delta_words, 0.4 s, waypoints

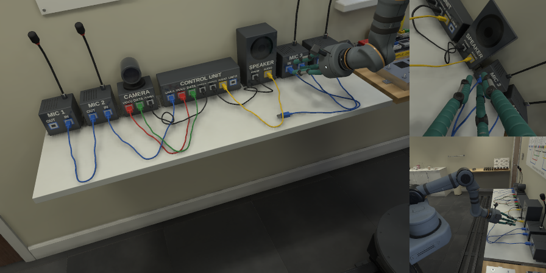R 277 536 1007, -47 45 75, -26 -89 37, 27. Base. Camera 1389, -7 63 78, 99 11 0

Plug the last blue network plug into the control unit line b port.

R up 1 near 86 ccw 29
